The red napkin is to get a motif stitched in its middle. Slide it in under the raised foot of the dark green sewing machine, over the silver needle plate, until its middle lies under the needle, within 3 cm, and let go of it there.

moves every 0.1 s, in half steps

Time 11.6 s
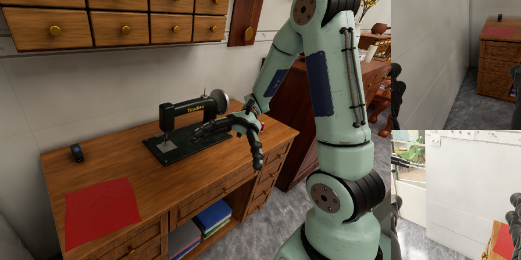C532 R526584359451512413413494548152t500408677i515590678m485590678e565498375 L539607197417530547550501587152t500592677i515409678m485409678e637509185

hold
R498502500t500504500i500497500m500497500
R494504499t500507500i500493500m500493500
R492506499500502498500t500509500i500490500m500490500
R490506499499506492500t500510500i500490500m500490500
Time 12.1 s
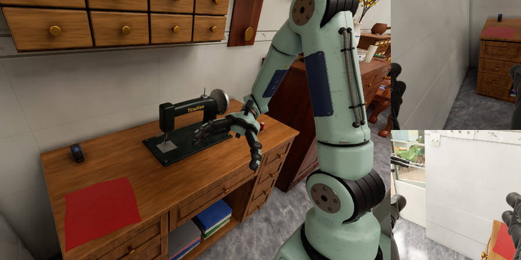C532 R525585359451513414413494549144t500416677i515582679m485582679e565499375 L539607197417531547550501587152t500592677i515409678m485409678e637509185

R486508498498508488500t500509500i500490500m500490500
R484510498498510484500t500507499i500490499m500490499
R480512497498512482500t500506499i500490499m500490499
R480512497499514480500t500506500i500490500m500490500
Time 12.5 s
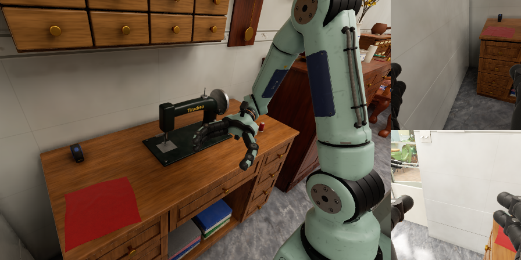C532 R522587359447517417416505555120t500426677i515569678m485569678e565498373 L539607197417531547550501587152t500592677i515409678m485409678e637509185

R476514497499514478500t500507500i500490500m500490500
R474516497497514477500t500508500i500489500m500489500
R472518496497514479500t500508500i500489500m500489500
R470520498497514477500t500509500i500489500m500489500
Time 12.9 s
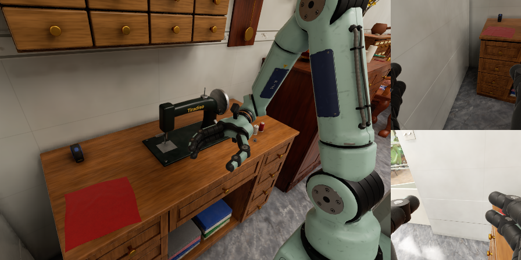C532 R516591358442523422424519562098t500435677i515556678m485556678e566496371 L539607197417531547550501587152t500592677i515409678m485409678e637509185

R468520498495516477500t500509500i500489500m500489500
R470520496495516477500t500509500i500489500m500489500
R470518496495516477500t500509500i500488500m500488500
R470518496493516475500t500509500i500488500m500488500
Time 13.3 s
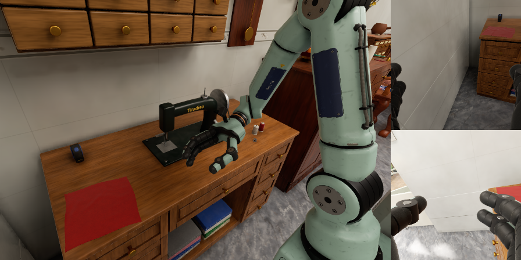C532 R510595358439529426434533568077t500445677i515544678m485544678e566496369 L539607197417531547550501587152t500592677i515409678m485409678e637509185

R470520496493518475500t500509500i500488500m500488500
R470520498493518477500t500510500i500489500m500489500
R470520498491518477500t500511500i500494500m500494500
R468520496491520477500t500511500i500495500m500495500
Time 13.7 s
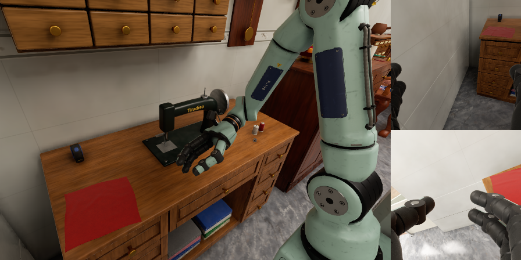C532 R503599357436536432450547572051t500457677i515530678m485530678e566495368 L539607197417531547550501587152t500592677i515409678m485409678e637509185

R470520496491522475500t500511500i500496500m500496500
R470518496491522477500t500511500
R470520496491522477500t500504499i500496499m500496499
R470520496489522476500t500510496i500490497m500490497
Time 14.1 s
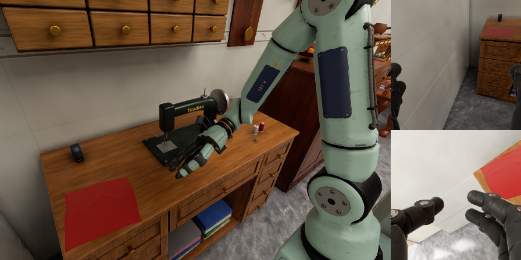C532 R497604356434543439470560574032t500471677i515526678m485526678e566495366 L539607197417531547550501587152t500592677i515409678m485409678e637509185

R470520496489524476500t500502500i500499500m500499500
R470520496491524479500t500505500i500498500m500498500
R470520496491526479500t500509498i500495499m500495499
R472522496491526479500t500498501i500503501m500503501
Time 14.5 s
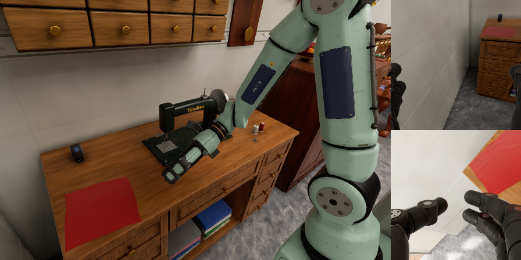C532 R489609356431550447497570571019t500478675i515520677m485520677e565494365 L539607197417531547550501587152t500592677i515409678m485409678e637509185

R472520496491526479500
R470520496491528477500
R470520496491530477500t500498501
R470522496493530479500
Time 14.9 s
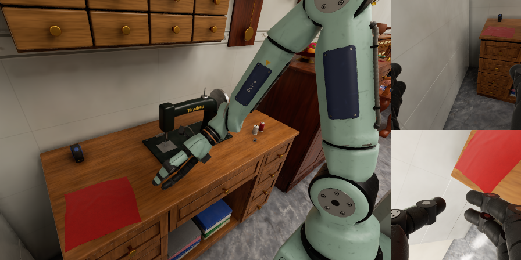C532 R483614355431558457523574563028t500474677i515524678m485524678e565494364 L539607197417531547550501587152t500592677i515409678m485409678e637509185

R471522494493530479500i500501500m500501500
R470522496493530477500
R470522496495530477500
R472522496495530477500
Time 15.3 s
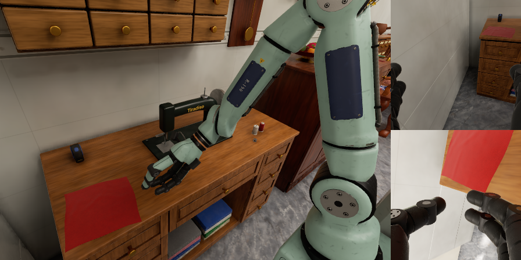C532 R476619355433567468547571552029t500474677i515525678m485525678e563494363 L539607197417531547550501587152t500592677i515409678m485409678e637509185

R472522496497530477500
R470522496497530477500
R471522494497530477500
R472524496497530475500
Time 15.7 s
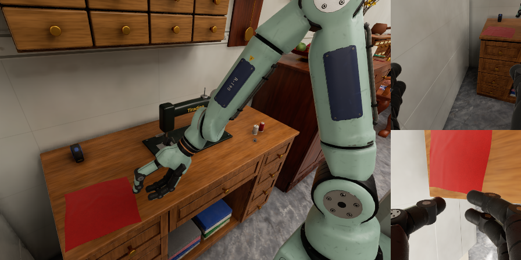C532 R470625354440577480569563536029t500474677i515525678m485525678e560496364 L539607197417531547550501587152t500592677i515409678m485409678e637509185

R476520497499526480500
R484514498500518486500
R488510498501512490500e488510513
R488510500501512490500e489514523
